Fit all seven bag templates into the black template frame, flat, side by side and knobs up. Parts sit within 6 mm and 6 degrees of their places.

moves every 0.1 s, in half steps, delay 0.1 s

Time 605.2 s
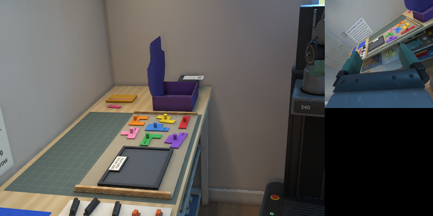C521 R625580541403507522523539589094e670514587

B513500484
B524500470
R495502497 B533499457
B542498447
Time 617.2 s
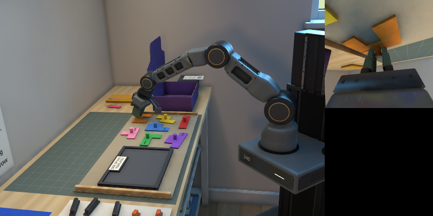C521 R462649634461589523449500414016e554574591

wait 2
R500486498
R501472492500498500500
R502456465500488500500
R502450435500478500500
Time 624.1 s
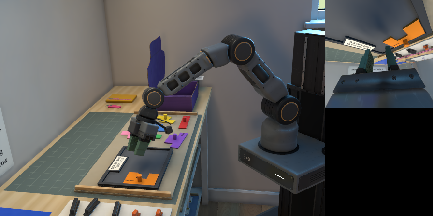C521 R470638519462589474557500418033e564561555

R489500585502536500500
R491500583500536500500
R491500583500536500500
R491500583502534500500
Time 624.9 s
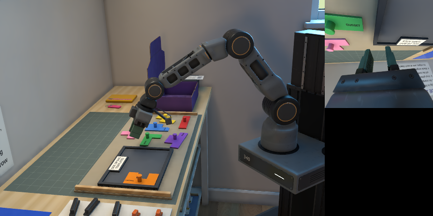C521 R466638557454589497505500400033e565559565

R491504585500536500500
R489506585502536500500
R489506583502536500500
R488510579500534500500
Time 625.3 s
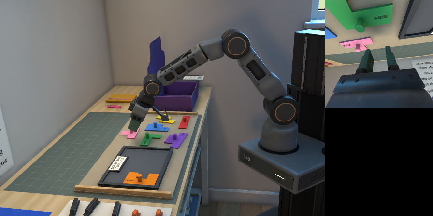C521 R463639576455589510478500403033e562561569

R488516571500530500500
R487516553502524502500
R491516528502514500500
R496510511500506500500
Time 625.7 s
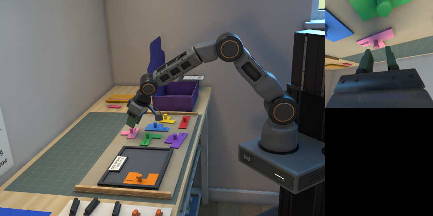C521 R461642589458589519458500409033e558564572

hold
R500498500
hold
R498502500
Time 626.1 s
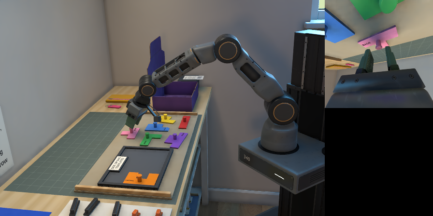C521 R460643590458589520457500410033e558565573

R496508503
R492516503
R489522504
R489526504500500500477
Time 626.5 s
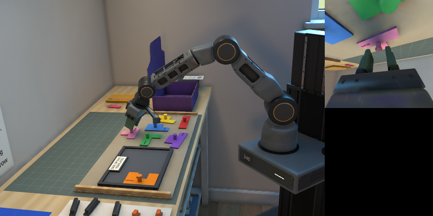C521 R459646591458589520457500410033e556567573

R491520506
R494514503
hold
R500502500
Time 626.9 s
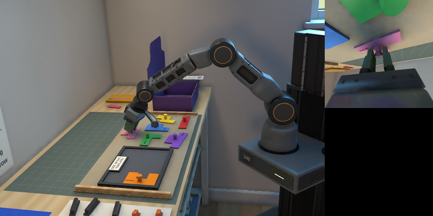C521 R457649592458589520457500410017e554569573

R500500500500500500492
R500500500500500500492
R500500500500500500492
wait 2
R500486498
R501470494500496500500
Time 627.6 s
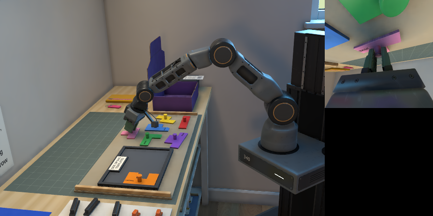C521 R458649592458589520457500410016e554568573

R503460473500484500500
R505456450500472500500
R509466437500466500500
R511478435500464500500
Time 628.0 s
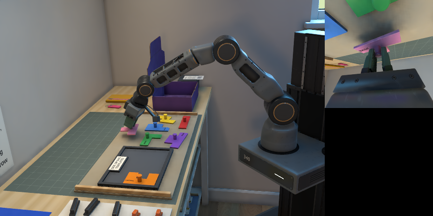C521 R458640584456589513471500404016e559564571

R509486435500462500500
R509490435500462500500
R511494435500464500500
R511494435500464500500
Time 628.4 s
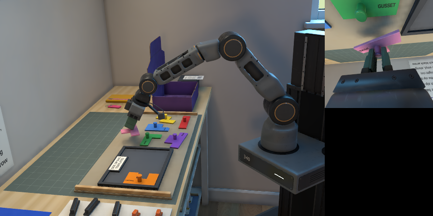C521 R461637570454589501499501400016e562561568

R511496435500464498500
R510498433498462498500
R510500433498462500500
R513500435500462500500
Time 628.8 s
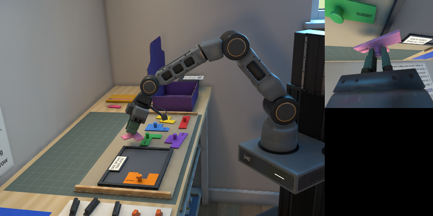C521 R463637555456589488527500404016e563561565

R513500435500462500500
R511502435500464500500
R511502435500464500500
R513504435500462500500
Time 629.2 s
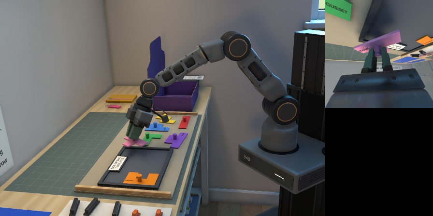C521 R465637540461589476553501415016e563561561

R513506437500462500500
R513506435498462500500
R513510435498464500500
R513516439500464498500
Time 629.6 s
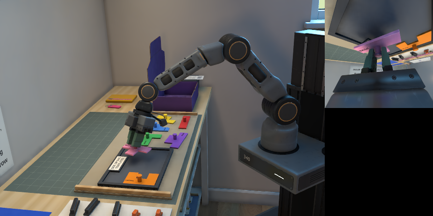C521 R468638526469589466575501434016e560563557

R511520449500470500500
R507524460500478500500
R504520477500486500500
R502516489
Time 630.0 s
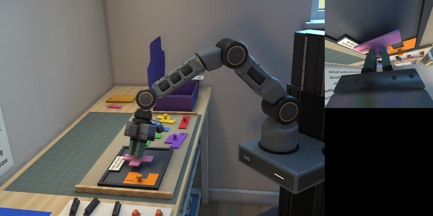C521 R470643516477589461587501451016e557567554

R502508498
R500504500500500500500
hold
hold
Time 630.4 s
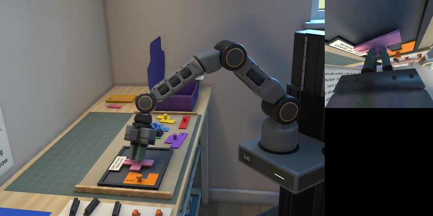C521 R470645515477589460588501452016e557567554

R500502502
R500506502
R500510500500500498500
R500510500
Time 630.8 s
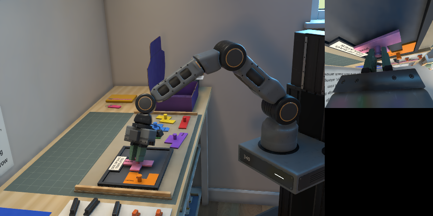C521 R470646515478589460588500452016e556568554

R500508500
R500506498
hold
hold
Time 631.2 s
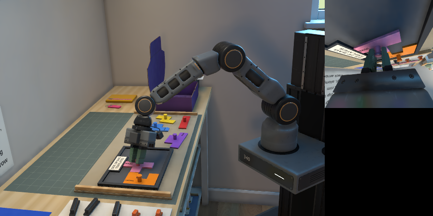C521 R470647515478589460588500452016e556568554

hold
R500500500500500500510
hold
hold
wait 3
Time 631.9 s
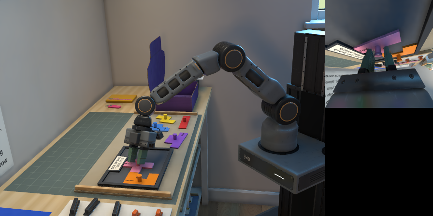C521 R470647515478589460588500452026e556568554

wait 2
R500486502
R503472506500504500500
R514466520500516500500
R522470535500530500507
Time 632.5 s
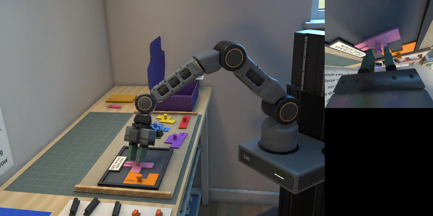C521 R471643516477589461586500449026e559565555

R525474540500536500500
R527484540502536500500
R527490540502536500500
R528492542500536500500
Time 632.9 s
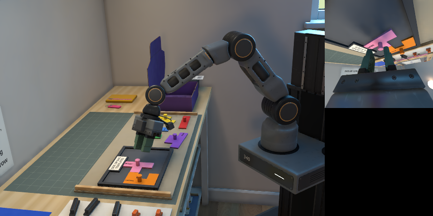C521 R477639525467589469570500428032e568558558

R530494541500536498500
R530496541502536498500
R528498542502536500500
R528498542502536500500
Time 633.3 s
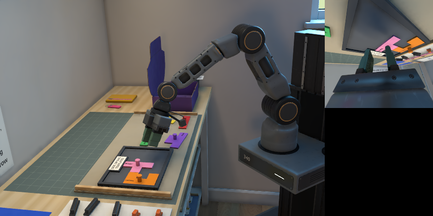C521 R483638534460589479547500412033e577553560

R530500543500536498500
R530500541500536498500
R528500542502536498500
R530500541502536498500
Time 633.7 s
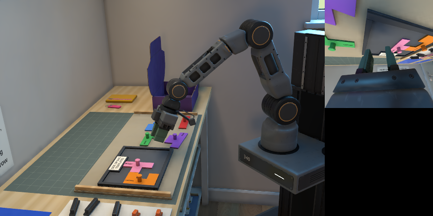C521 R490638543457590490522500402033e583550562

R530502543500536498500
R528502544500536500500
R528502544500536500500
R530502541500536498500
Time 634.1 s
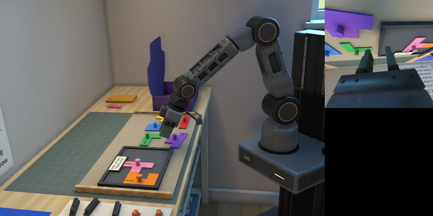C521 R496638553456590502494499400033e589548564

R530504541500538498500
R528508544502538498500
R526510544502536498500
R526512542500534498500
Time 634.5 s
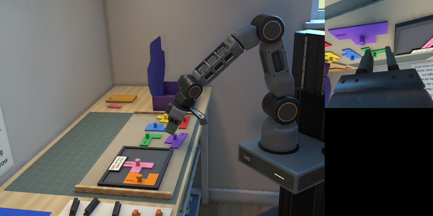C521 R503639562460591514467500406033e592547565

R518516533500528500500
R509518525500518500500
R502512512500510498500
hold
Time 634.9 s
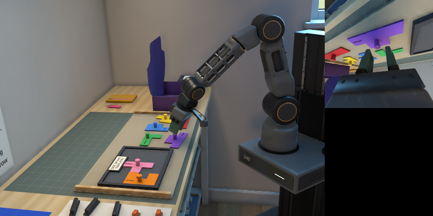C521 R506643569463591520450499413033e591547566

R500500500500500500500
hold
hold
R498508500
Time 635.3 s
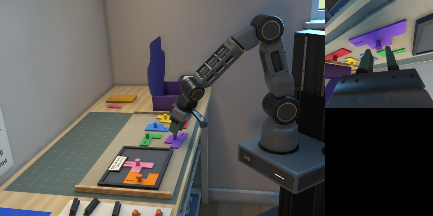C521 R506643569464591520450499414033e591547566

R494516503
R489524506
R489526506500500500477
R491522506
